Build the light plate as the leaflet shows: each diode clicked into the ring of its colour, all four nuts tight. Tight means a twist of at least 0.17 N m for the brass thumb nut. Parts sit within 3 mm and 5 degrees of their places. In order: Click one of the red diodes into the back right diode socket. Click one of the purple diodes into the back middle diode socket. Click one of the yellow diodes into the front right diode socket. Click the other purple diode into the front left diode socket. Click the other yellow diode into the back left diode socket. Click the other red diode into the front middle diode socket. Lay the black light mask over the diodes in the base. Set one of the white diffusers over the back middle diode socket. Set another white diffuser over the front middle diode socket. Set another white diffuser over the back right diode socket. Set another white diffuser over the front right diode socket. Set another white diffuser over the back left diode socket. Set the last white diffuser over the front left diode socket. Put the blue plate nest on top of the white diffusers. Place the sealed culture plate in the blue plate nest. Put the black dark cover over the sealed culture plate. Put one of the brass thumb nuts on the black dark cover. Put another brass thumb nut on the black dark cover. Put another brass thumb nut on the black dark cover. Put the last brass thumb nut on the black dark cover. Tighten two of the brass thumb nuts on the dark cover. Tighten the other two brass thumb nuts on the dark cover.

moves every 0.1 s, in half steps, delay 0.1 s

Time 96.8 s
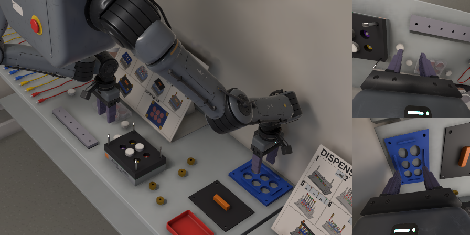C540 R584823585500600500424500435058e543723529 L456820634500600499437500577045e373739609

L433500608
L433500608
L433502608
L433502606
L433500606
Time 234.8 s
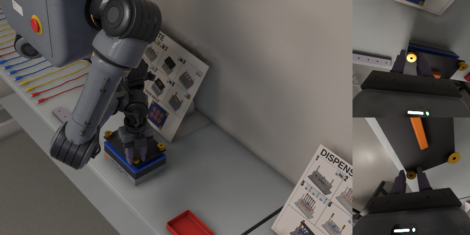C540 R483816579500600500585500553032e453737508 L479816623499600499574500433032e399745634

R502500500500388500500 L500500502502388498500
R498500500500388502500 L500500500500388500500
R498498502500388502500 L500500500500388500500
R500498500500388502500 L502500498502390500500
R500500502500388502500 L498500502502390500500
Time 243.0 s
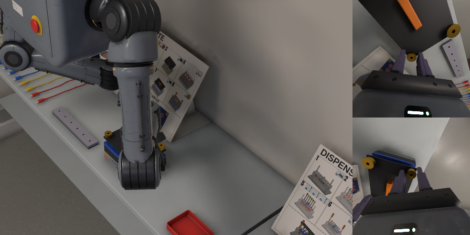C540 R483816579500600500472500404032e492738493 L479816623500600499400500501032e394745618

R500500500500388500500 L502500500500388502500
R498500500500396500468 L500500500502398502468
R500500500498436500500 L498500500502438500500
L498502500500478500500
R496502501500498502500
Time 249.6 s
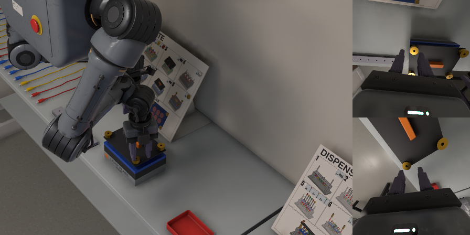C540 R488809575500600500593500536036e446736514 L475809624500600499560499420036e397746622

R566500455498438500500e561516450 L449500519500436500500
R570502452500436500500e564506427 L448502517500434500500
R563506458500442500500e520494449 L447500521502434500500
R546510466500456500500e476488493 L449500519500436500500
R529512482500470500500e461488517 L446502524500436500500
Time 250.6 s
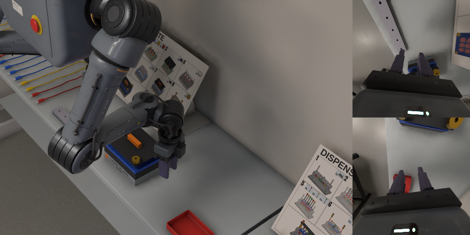C540 R508810562499600500551500586036e451736505 L449810635500600500598500522036e366736618

hold
hold
hold
hold
hold
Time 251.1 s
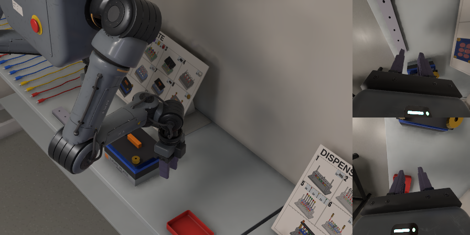C540 R509810562500600500551500586036e451736505 L448811635500600500597500526036e365736618

hold
hold
hold
hold
hold
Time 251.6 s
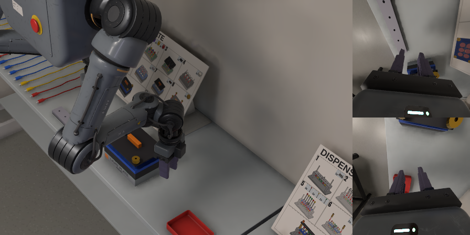C540 R509810562500600500551500586036e451736505 L448811635500600500597500526036e365736618

done
